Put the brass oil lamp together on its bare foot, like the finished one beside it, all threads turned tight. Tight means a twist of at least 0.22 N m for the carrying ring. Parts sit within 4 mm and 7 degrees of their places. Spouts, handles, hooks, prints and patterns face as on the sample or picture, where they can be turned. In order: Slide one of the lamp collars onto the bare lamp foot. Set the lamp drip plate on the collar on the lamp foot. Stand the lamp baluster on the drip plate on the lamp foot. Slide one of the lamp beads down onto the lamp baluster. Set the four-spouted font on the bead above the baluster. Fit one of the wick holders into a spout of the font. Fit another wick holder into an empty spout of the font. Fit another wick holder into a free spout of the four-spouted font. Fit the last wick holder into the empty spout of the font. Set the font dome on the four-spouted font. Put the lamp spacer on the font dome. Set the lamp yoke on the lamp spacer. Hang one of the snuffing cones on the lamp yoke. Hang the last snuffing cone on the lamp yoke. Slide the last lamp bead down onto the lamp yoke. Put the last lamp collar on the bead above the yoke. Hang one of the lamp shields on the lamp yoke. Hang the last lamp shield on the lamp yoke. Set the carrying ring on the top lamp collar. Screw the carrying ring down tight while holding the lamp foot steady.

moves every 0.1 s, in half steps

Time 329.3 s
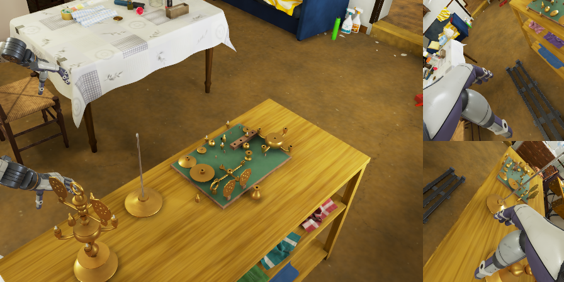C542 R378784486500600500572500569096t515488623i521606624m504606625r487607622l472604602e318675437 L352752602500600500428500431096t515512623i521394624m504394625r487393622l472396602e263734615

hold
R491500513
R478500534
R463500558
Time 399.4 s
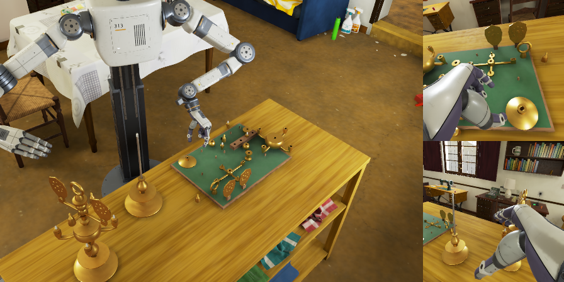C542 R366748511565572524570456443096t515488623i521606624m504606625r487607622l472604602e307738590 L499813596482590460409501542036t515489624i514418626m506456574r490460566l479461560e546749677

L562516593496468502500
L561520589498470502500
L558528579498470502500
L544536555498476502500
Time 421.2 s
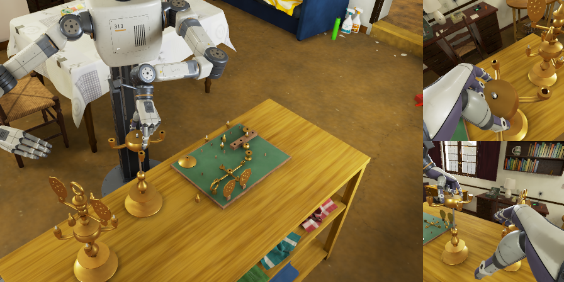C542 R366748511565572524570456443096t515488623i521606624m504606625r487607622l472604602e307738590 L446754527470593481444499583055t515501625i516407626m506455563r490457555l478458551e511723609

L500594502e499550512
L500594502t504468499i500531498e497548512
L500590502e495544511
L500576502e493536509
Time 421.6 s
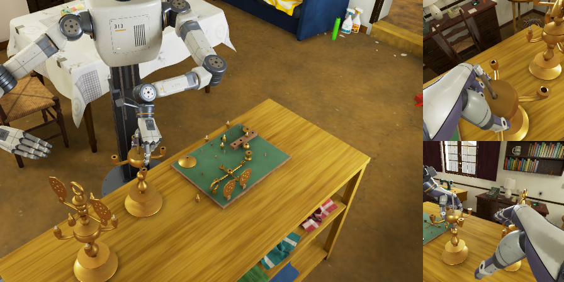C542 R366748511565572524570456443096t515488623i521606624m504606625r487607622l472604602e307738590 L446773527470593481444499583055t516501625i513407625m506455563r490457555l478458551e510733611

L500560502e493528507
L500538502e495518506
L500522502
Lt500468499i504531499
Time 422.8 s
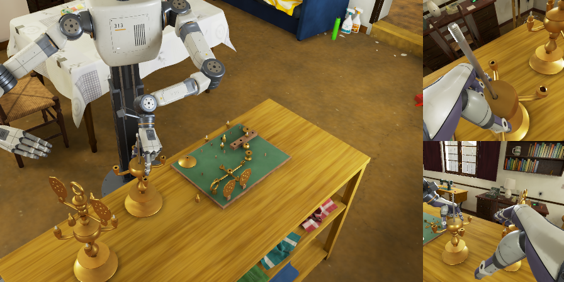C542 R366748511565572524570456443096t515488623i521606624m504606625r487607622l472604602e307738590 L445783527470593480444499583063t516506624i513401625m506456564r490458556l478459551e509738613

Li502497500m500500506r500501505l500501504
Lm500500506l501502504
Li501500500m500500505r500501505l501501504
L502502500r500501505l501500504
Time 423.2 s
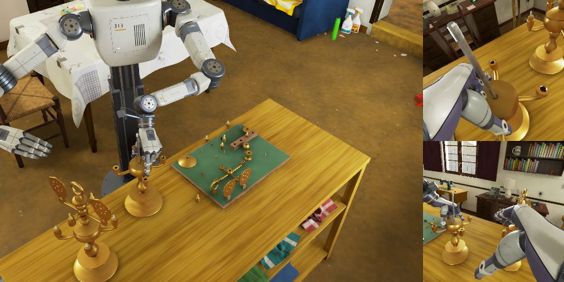C542 R366748511565572524570456443096t515488623i521606624m504606625r487607622l472604602e307738590 L445783527470593481444499583066t515509624i515398625m506456572r490459562l479461557e509738613

Lm500500502r500501503
Lr500500501
Lr500500501l500500501
hold
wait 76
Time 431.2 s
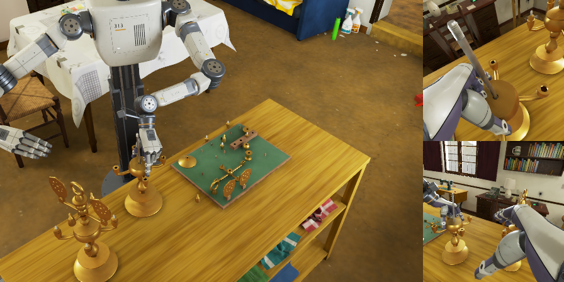C542 R366748511565572524570456443096t515488623i521606624m504606625r487607622l472604602e307738590 L446783527470593481444499583067t515509624i515398625m506456574r490460566l479461560e509738613

L504484502
L508466505
L513448508
L515442510
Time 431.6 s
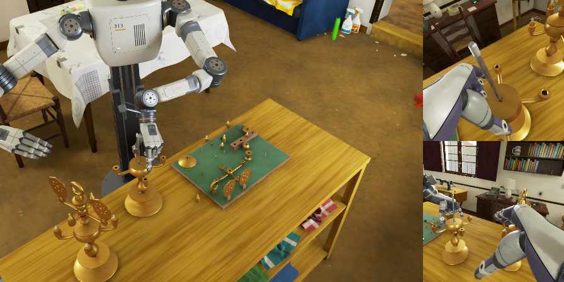C542 R366748511565572524570456443096t515488623i521606624m504606625r487607622l472604602e307738590 L447776528470593481444499583067t515509624i515398625m506456574r490460566l479461560e511736613

L515446510e522470500
L511460507
L506478505
hold
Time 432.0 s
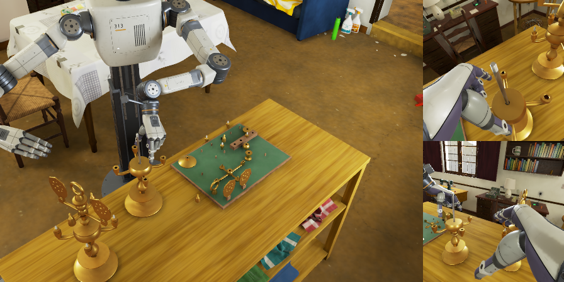C542 R366748511565572524570456443096t515488623i521606624m504606625r487607622l472604602e307738590 L449769530470593481444499583067t515509624i515398625m506456574r490460566l479461560e514731613

hold
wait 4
L512510517502502498500t500494501i500505501
L526520539502502496500t500485501i500515501
L541532563503504492500
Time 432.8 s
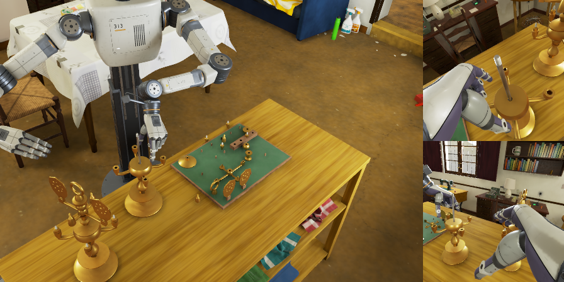C542 R366748511565572524570456443096t515488623i521606624m504606625r487607622l472604602e307738590 L451771533471594482445499583056t515502625i515405626m506456574r490460566l479461560e517732615

L550538576503506492500t500489500i500511500
L555542585505506491500t500490500i500510500e564510557
L557544587505506491500t500489500i500511500e564506561
L555542587505506491500t500490500i500511500e559508565
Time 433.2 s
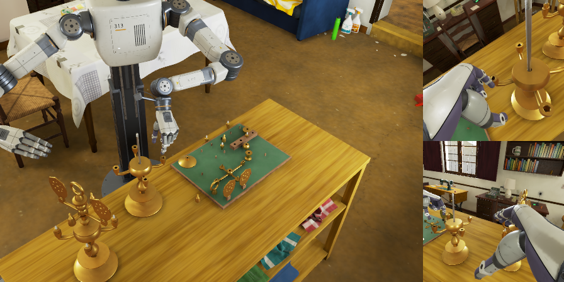C542 R366748511565572524570456443096t515488623i521606624m504606625r487607622l472604602e307738590 L462779549476596485448500585034t515487625i515420626m506456574r490460566l479461560e529735626

L555544589505506491500t500491500e555510568
L557544589505506491500t500492500i500506500e552506572
L557544587505506491500t500499499i500506499e550502574
L557546589505506491500t501490498i502516497m500500498r500499498l500500498e548500578
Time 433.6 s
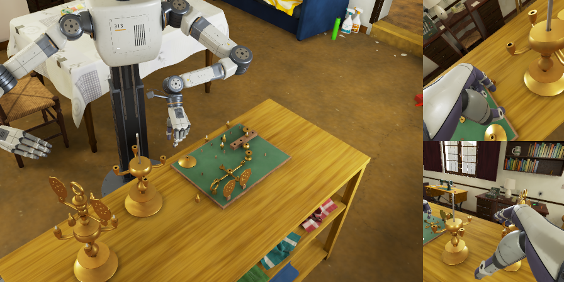C542 R366748511565572524570456443096t515488623i521606624m504606625r487607622l472604602e307738590 L473788567482598489452501587020t515478625i515429626m506456574r490460566l479461560e540736641

L555546589505506491500t500495499i500505499m499500500r500500499l501500500
L555544587507506491500t500486497i501511497m500500498r500500498l501500498
L557544587507506491500t499503501i499492502m500500501r500500501l500500501
L557544587505508492500i499492502
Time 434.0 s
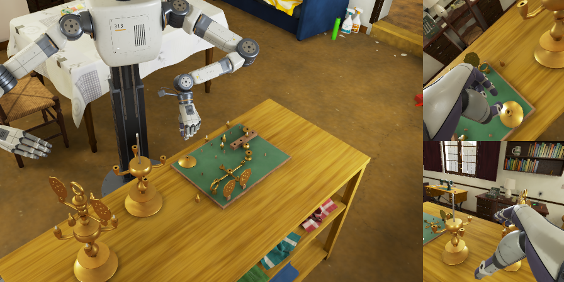C542 R366748511565572524570456443096t515488623i521606624m504606625r487607622l472604602e307738590 L485797585488599493455501589006t515468623i516439624m506456572r490460565l479461558e548736657

L557546589505506492500m500500502
L555544587505506491500e525480587
L555544587505506491500e519476585
L557544587505506491500e517472586
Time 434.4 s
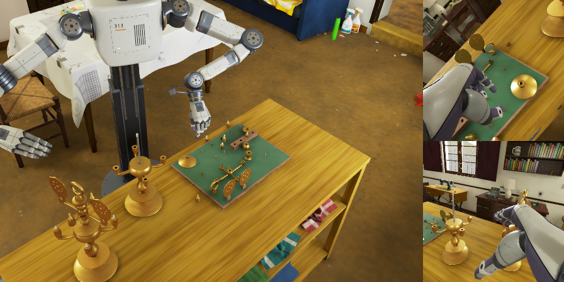C542 R366748511565572524570456443096t515488623i521606624m504606625r487607622l472604602e307738590 L496805603493600496459501591017t515476624i515431626m506456574r490460566l478461560e553732675

L555546589505506491500e511474584
L550552578503506492500
L541560567503506492500
L527558543
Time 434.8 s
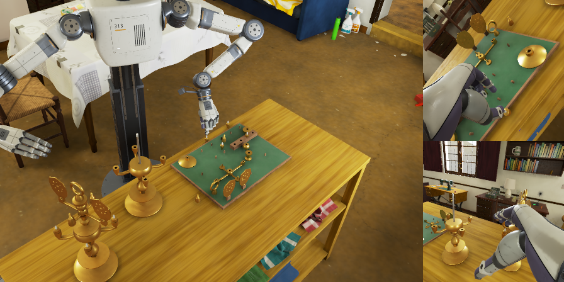C542 R366748511565572524570456443096t515488623i521606624m504606625r487607622l472604602e307738590 L506816619499600499463500593017t515476624i515431626m506456574r490460566l478461560e554729690

L512546517
L504526502
L500510500
hold
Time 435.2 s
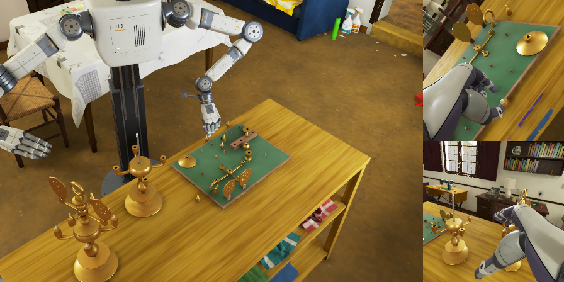C542 R366748511565572524570456443096t515488623i521606624m504606625r487607622l472604602e307738590 L508822621500600500464500593017t515476624i515431626m506456574r490460566l478461560e554730691

hold
hold
hold
hold
L500498498
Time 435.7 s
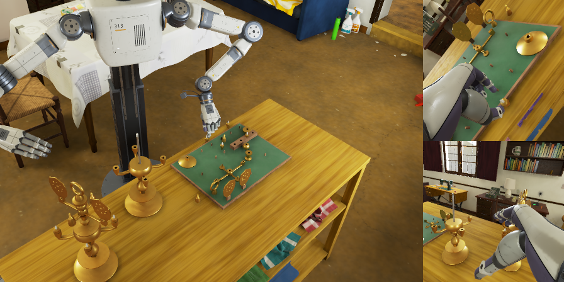C542 R366748511565572524570456443096t515488623i521606624m504606625r487607622l472604602e307738590 L508822621500600500464500593017t515476624i515431626m506456574r490460566l478461560e554730691

L500498498
hold
hold
L500514500
L498528500
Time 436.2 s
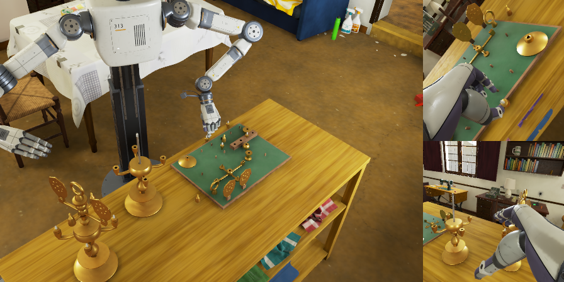C542 R366748511565572524570456443096t515488623i521606624m504606625r487607622l472604602e307738590 L508822621500600499464500593017t515476624i515431626m506456574r490460566l478461560e554731690

L498538502
L500534502
L500530502
L500524500
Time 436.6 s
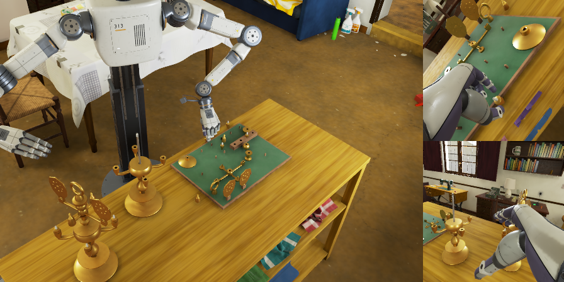C542 R366748511565572524570456443096t515488623i521606624m504606625r487607622l472604602e307738590 L508829621500600499464500593017t515476624i515431626m506456574r490460566l478461560e553735689

hold
hold
hold
Lt500494500i500506500
hold
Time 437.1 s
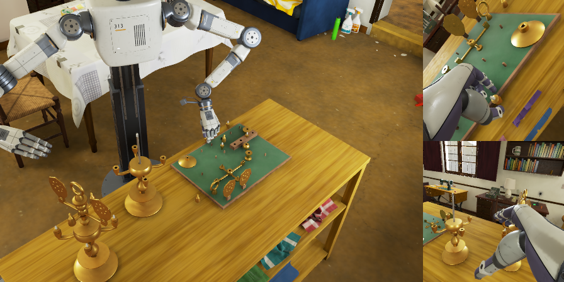C542 R366748511565572524570456443096t515488623i521606624m504606625r487607622l472604602e307738590 L508831621500600500464500593015t515474625i515432626m506456574r490460566l478461560e552736688

Lt500494500i500506500
Lt500495500i500506500
Lt500495500i500506500
Lt500499500i500503500
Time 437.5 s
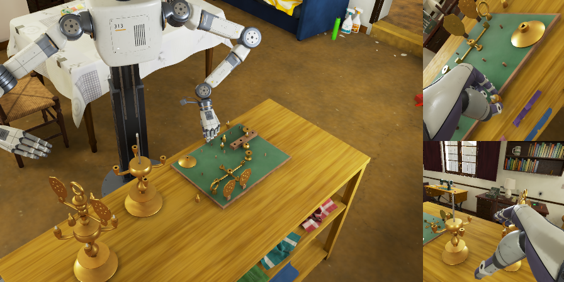C542 R366748511565572524570456443096t515488623i521606624m504606625r487607622l472604602e307738590 L508831621500600500464500593006t515468625i515439626m506456574r490460566l478461560e552736688

L500502500t501496498i501506498m500500499r500500499l501500499
L500502500t501492498i502508497m500500497r500500497l501500497
L500498500i501507497
L500484500t501491498i501508498m500500497r500500497l500500497
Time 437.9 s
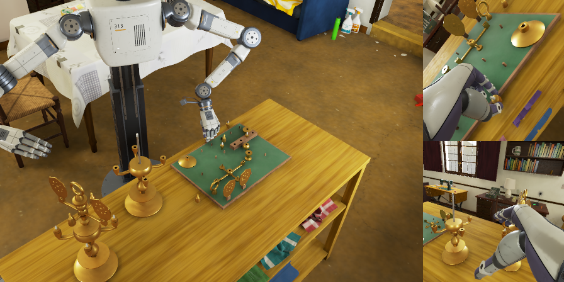C542 R366748511565572524570456443096t515488623i521606624m504606625r487607622l472604602e307738590 L508831621500600500464500593005t515468625i516440625m506456572r490460563l479461557e552736688

L500464498m500500497r500500497e506478501
L497436494m500500497r500500497l500500498
L492418485502502500500m500500497r500500497l501499498
L480418460502506500500
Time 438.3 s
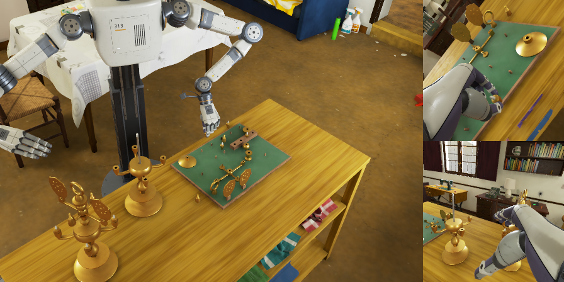C542 R366748511565572524570456443096t515488623i521606624m504606625r487607622l472604602e307738590 L507820620500600500464500593005t515468625i516440626m507456568r490460560l479460555e554730690

L467428430500510500500m500500497r500499498l500499498
L458438411500512500500
L454444406500512500500
L454446404500512500500m500500498r499499499l500499499e492504409
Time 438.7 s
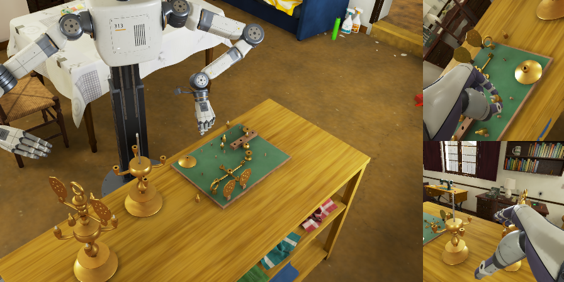C542 R366748511565573524570456443096t515488623i521606624m504606625r487607622l472604602e307738590 L500807604500600500471500596005t515468625i516440626m507456566r490459558l479459553e554730678

L454448406500512500500e488496404
L454446406500512500500
L454448408500512500500
L454446406498512500500
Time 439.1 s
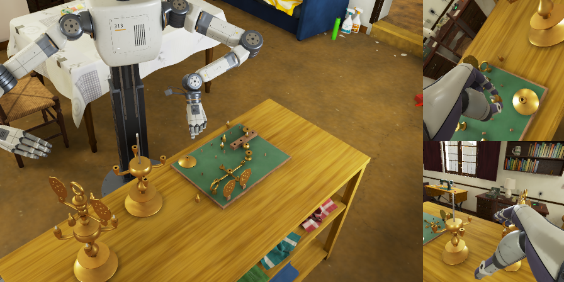C542 R366748511565573524570456443096t515488623i521606624m504606625r487607622l472604602e307738590 L491796586500600500479500598005t515468625i516440626m507456564r490458557l478458552e551730659

L456448409498512500500
L456446407500512500500e469478416
L454446406500512500500e465472416
L454446406500512500500
